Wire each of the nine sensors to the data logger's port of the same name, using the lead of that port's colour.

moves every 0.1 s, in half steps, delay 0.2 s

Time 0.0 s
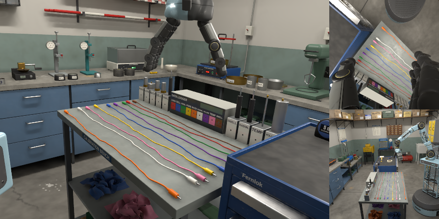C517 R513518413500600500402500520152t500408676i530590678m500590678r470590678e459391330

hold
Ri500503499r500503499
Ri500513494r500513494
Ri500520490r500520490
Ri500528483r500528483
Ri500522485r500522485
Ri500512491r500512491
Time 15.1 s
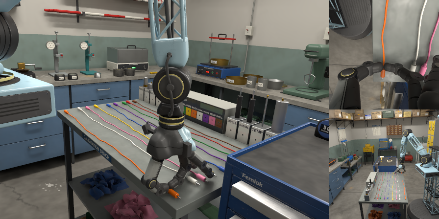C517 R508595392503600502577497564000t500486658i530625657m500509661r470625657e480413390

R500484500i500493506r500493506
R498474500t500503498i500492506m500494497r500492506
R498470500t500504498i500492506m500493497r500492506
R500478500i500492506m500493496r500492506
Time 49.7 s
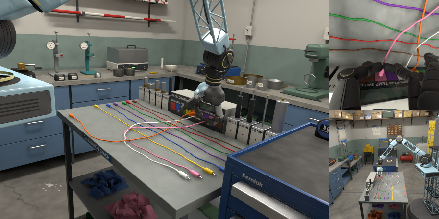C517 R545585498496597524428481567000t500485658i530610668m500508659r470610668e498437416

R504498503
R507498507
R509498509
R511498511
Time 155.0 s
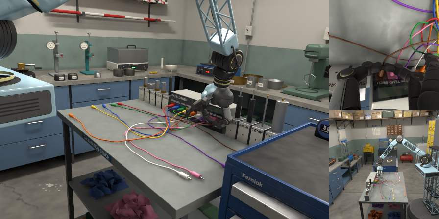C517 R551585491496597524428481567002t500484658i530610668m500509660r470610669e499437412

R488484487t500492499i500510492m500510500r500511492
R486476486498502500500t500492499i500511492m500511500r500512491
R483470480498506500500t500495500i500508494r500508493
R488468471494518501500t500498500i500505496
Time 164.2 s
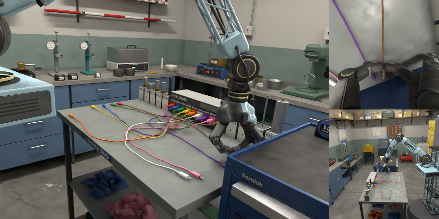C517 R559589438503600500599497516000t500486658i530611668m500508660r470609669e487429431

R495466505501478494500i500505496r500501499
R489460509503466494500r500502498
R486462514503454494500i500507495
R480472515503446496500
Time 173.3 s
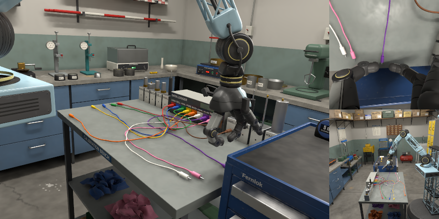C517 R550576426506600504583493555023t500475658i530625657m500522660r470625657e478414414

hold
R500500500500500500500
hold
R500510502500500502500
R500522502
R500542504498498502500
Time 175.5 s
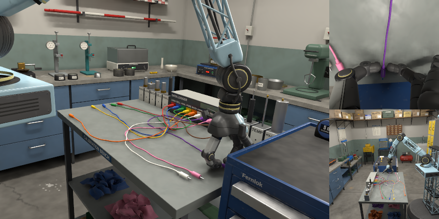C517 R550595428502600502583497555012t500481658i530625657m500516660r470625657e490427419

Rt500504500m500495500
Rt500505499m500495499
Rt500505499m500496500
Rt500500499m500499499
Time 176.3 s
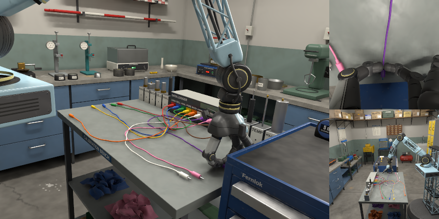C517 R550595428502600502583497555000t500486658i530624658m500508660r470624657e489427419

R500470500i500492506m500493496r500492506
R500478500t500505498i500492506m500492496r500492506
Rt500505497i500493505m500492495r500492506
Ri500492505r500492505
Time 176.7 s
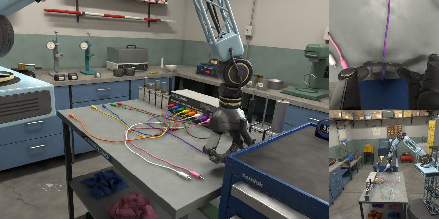C517 R550590428502600502583497555000t500486658i530615665m500508660r470616665e487423418

Ri500493505r500493505
R500498500i500493504m500493496r500495503
R500490500500498498500t500503498m500494497r500495503
R500478502502492498500i500501499m500495497r500500499
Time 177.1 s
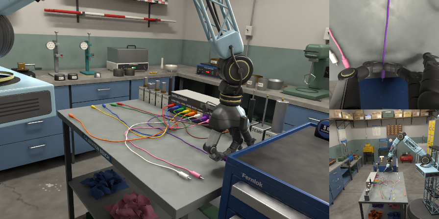C517 R550590428502600502583497555000t500486658i530607671m500508660r470607671e487423419

R502466504504482498500t500502499i500502499m500496498
R507460507504472498500i500502498m500497498e483476476
R512464513502460502500i500504497r500504498e491486477
R516470518500452504500t500501499i500506496r500505497e501496478
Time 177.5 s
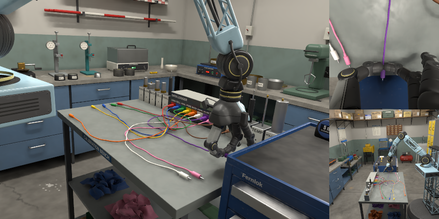C517 R551584428504600503578495562000t500486658i530605672m500508660r470605671e484419415

R520480518499446508500i500508495r500506496e512508484
R521490520497442510500i500507495m500498499r500506496
R521496524495440509500i500505496r500506496
R521498522493440507500i500504497r500505497
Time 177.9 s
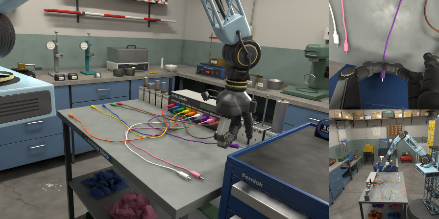C517 R554579432498600504551498586000t500486658i530611667m500508660r470611667e485420412

R521500522491440507500i500504498r500503498
R521500522491440507500i500503498r500502498
R521502524491440505500r500504497
R519502522490440503500i500501499
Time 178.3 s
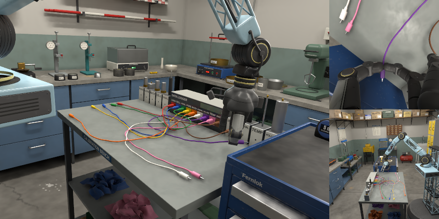C517 R558578436493600496509505600000t500486658i530617663m500508660r470618663e490425414

R519504522488440501500
R519506522488442501500
R523508519490446499500
R526514517492452499500
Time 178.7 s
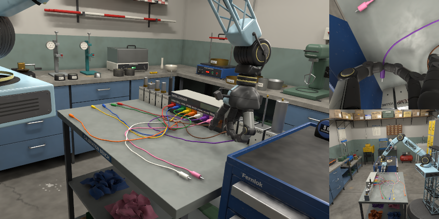C517 R562579441494599485465512593000t500486658i530618662m500508660r470619662e492430418

R538518512494462499500
R547520506494476499500
R551522502498488498500
R548520500
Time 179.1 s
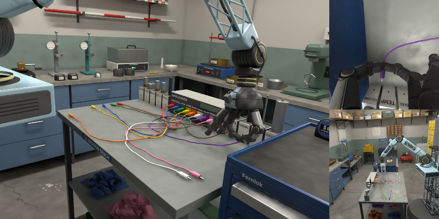C517 R569582443500598479437517576000t500486658i530618662m500508660r470619662e496436421

R536516498
R524510499
hold
R502500500
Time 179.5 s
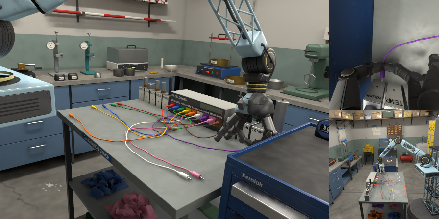C517 R578586443501598478435517574000t500486658i530618662m500508660r470619662e500442421

hold
hold
R512500503498498500500
R523502507496498500500
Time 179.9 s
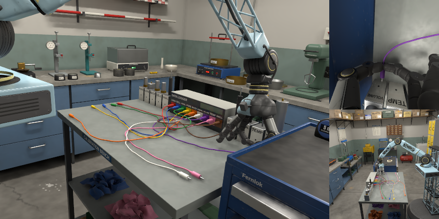C517 R579586443501598478435517574000t500486658i530618662m500508660r470619662e500442421

R527504509496500500500
R525504509
R519504506498500498500
R513510505
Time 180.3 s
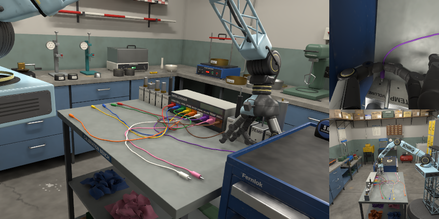C517 R584587445501597476435519573000t500486658i530618662m500508660r470619662e502447423

R509510505
R507508505
R506504503
R504502503502498500500
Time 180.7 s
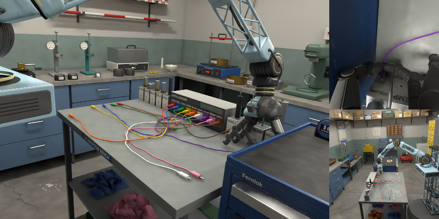C517 R586589446501597475435520573000t500486658i530618662m500508660r470619662e503450425

R504500502507494491500
R504498502514488482500
R502494502519484477500
R500494502519486477500
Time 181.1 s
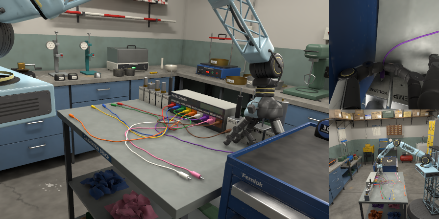C517 R587589446506597478433520572000t500486658i530618662m500508660r470620661e502446423

R500494502512490486500
R500498502505496495500
hold
R500500502
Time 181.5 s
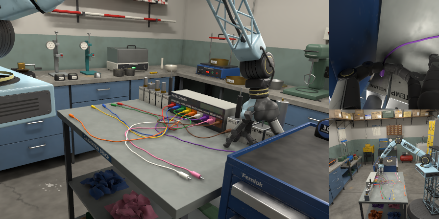C517 R587588447520597490430521568000t500485659i530618662m500508660r470620661e499440419

hold
R502500502
R505500505
R507500507
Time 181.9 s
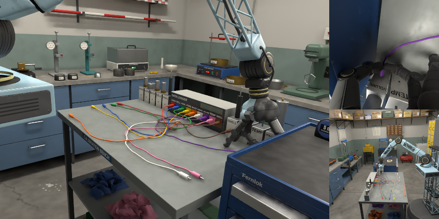C517 R587588447520597490430521568000t500485659i530618662m500508660r470620661e499440419

R509498509
R509498509
R511498511
R514500512
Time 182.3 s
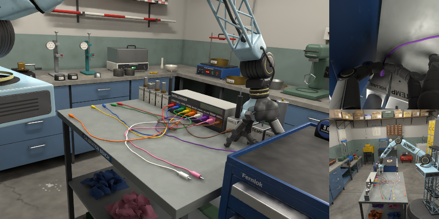C517 R588588447520597490430521568000t500485659i530618662m500508660r470620661e500440419

R514500512
hold
hold
R507496509t500501499m500498499
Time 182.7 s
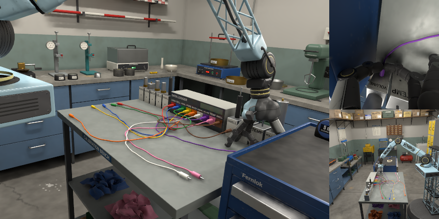C517 R589588448520597490430521568000t500486658i530618662m500508660r470620661e500441420

R503496506t500501500m500499500r500501500
R496498500t500499500m500501500r500501500
R487496495
R481496490t500499500m500502500
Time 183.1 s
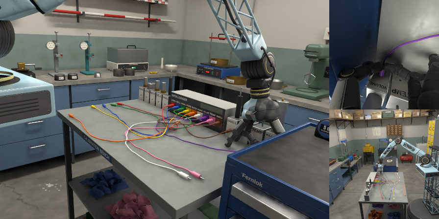C517 R589588448520597490430521568000t500485659i530618662m500508660r470620661e500440419

R481496490t500499499m500502500r500499501
R483496494t500497499m500504500
R486492498t500494500i500502498m500508500r500501499
R482482500t500491500i500504497m500511500r500503497
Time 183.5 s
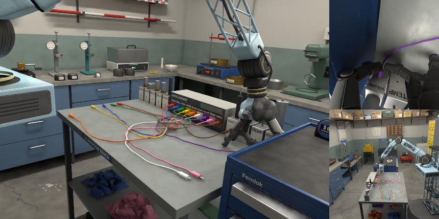C517 R585587447520598490430521568004t500484658i530618662m500511660r470620661e498438419

R476474501500502500500i500505496r500504496
R468470498500508502500t500496500i500504497
R459470491500516504500
R449476480503530506500i500501498r500503497
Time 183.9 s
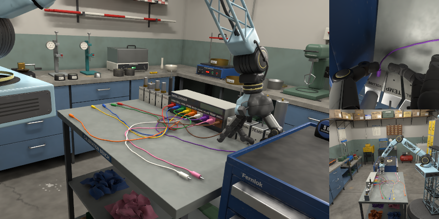C517 R580583446520598490431521570022t500476658i530623658m500521661r470619662e494432419

R442482471505542505500t500501500i500501499
R435488462507552507500
R432492456507558507500r500503497
R432494454509562507500r500503497
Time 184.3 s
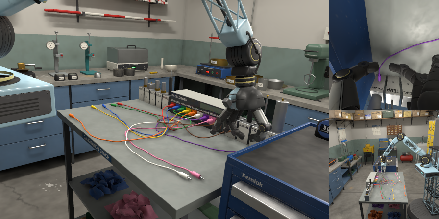C517 R568579441513599489453516587023t500476658i530625657m500522661r470618663e488425418

R430496454509562507500r500503497
R430494454511562507500r500505496
R430494452511562505500
R430496452510560503500r500505496
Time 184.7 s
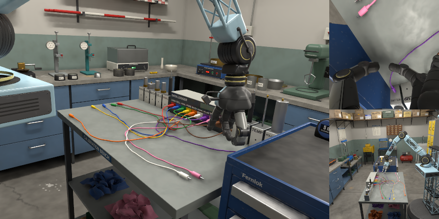C517 R553578431505600492496508600022t500476658i530625657m500522661r470616664e482418415

R430496454510560503500r500505496
R430496452510560501500r500504496
R430494454512560501500
R434494458510556499500r500504496
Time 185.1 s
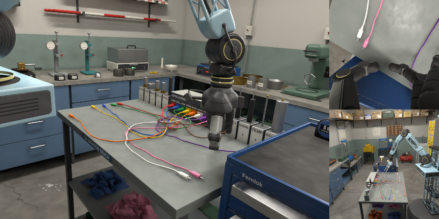C517 R538577421502600499539500592022t500476658i530625657m500522661r470622660e476411409

R443496463508548499500r500503497
R458498473506534499500
R474498483504522500500
R489498491502510500500r500503497
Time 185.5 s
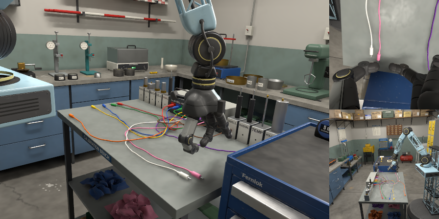C517 R526576414504600504569494572022t500476658i530624657m500522661r470620661e470405403

R496500498
Rr500503497
Rr500503497
R500502500498502500500r500503497
R498510502498506500500r500507494
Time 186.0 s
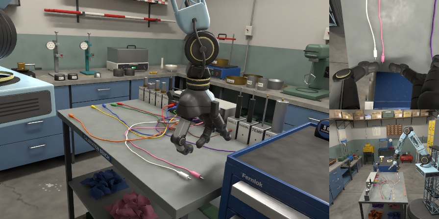C517 R525576413505600505572493569022t500476658i530624657m500522661r470618662e469404402

R499520506498512502500
R495538511498522502500
R494554515498532502500r500503497
R492562517496534502500
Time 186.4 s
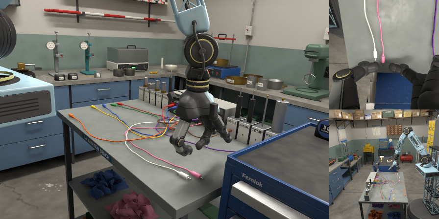C517 R525579413504600504576494564022t500476658i530625657m500522661r470623659e472407406

R494560517496532502500
R498548514498524502500
R501534510500514502500
R503520506
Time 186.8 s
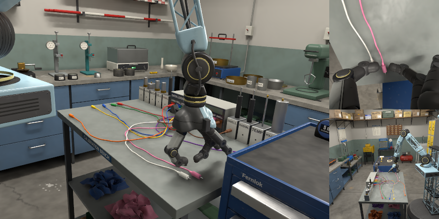C517 R523592417502600501590497544022t500476658i530624657m500522661r470624657e480416415

R503508506
R502502504
hold
hold
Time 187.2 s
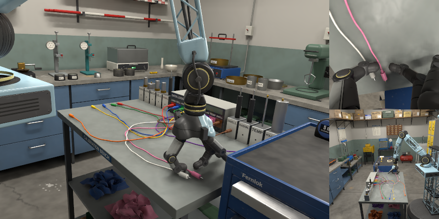C517 R524595418502600501591498541022t500476658i530624657m500522661r470625657e482418416

hold
Rt500500499
hold
Rm500499499
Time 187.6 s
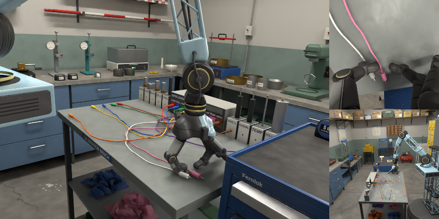C517 R524595418502600501591498541022t500476658i530624657m500522661r470625657e482418415

R502500496t500504500m500496499
R503500490m500495500
R506500483t500504500m500495500
R508500483t500504500m500495500
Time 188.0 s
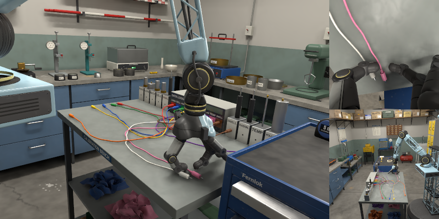C517 R524595418502600501591498541019t500478657i530624657m500520660r470625657e483418415

R506500487m500495500
Rt500503500m500495500
Rt500504500m500495500
Rt500504500m500495500
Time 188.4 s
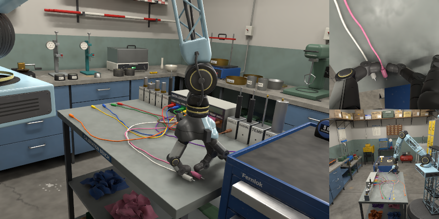C517 R526595415502600501591498541009t500482658i530624657m500514660r470625657e483418413

Rt500504500m500495500
Rt500504500
Rt500499500m500499500
Rt500501499i500499501m500497498r500498501
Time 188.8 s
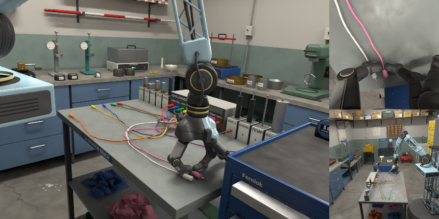C517 R526595415502600501591498541000t500485658i530624657m500509660r470625657e483418413

R500494500t500502498i500495504m500495497r500493506
R500488500i500493506r500493506
R500478500t500504498i500493506m500494497r500492506
R500470500i500492506m500494496r500492506
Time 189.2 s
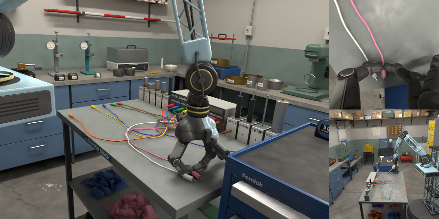C517 R526594415502600501591498541000t500486658i530622660m500508660r470621660e482417413

R500474500i500492506m500493496r500492506
R498486500t500505498i500492506r500492505
Ri500492505r500492505
R502500500m500492496r500492505
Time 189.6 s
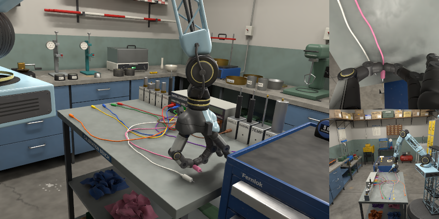C517 R525590415502600501591498541000t500486658i530613667m500507660r470612667e479414413

Ri500497502r500492505
Ri500495503r500492504
R500498500
R502488500500496498500t500504498i500497502m500493496r500495502
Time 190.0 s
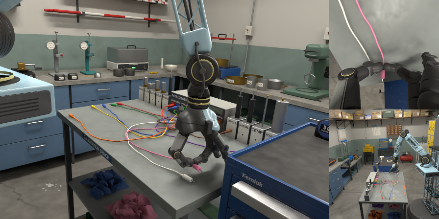C517 R526589415502600501591498541000t500486658i530606671m500507660r470602673e479414413

R504476503502490496500i500499500m500494497
R511464509503480494500t500503498i500501499m500495497r500501500
R520460516505468493500i500503498r500504498
R531464524505456495500i500501499m500496498r500506497
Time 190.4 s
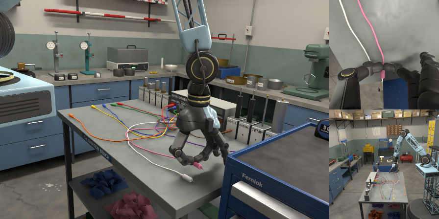C517 R526586415504600502589496546000t500486658i530602674m500507660r470596675e476411411

R538474528506446497500t500503499i500501499r500506497
R542484533504440500500i500502498r500506497
R547490535504438500500i500504498r500505497
R547496537504438500500i500504498r500504497e527522475
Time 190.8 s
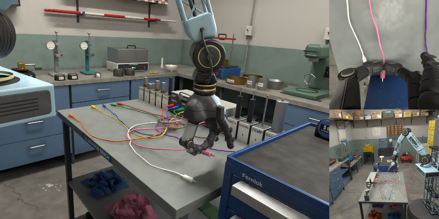C517 R533579421505600507568491573000t500486658i530603672m500507661r470603673e475410404

R547498535504438500500i500503498r500504498e531526476
R547500537504436500500e533530474
R547500537504436502500i500502499r500502499e537534473
R547500535504438502500i500502499
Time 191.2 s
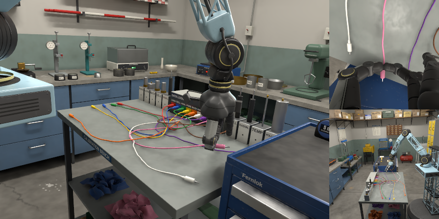C517 R543578428501599510528490595000t500486658i530607670m500507661r470608669e482415398

R549502534504438502500r500501499
R547506535502438502500
R547510537502438502500
R547516537502440502500
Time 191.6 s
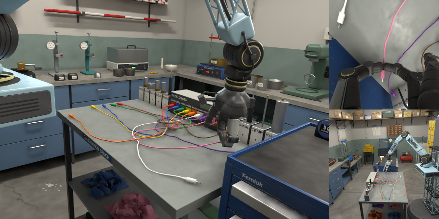C517 R553579436494599512482488598000t500486658i530609669m500507661r470609669e490423394

R547522535502442502500
R549526536502452504500
R547528539503464506500
R545528535503478508500
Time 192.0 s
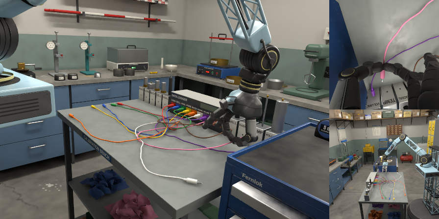C517 R562582443488599509443486581000t500486658i530610669m500507661r470610668e500436394

R538526532503488508500
R529520523503496506500
R518514514
R507506505
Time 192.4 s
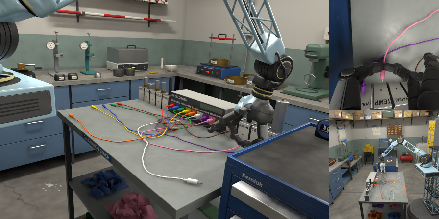C517 R571588450480598508432480571000t500486658i530610669m500507661r470610668e508449397

R502500502500500500500
hold
hold
R507498507
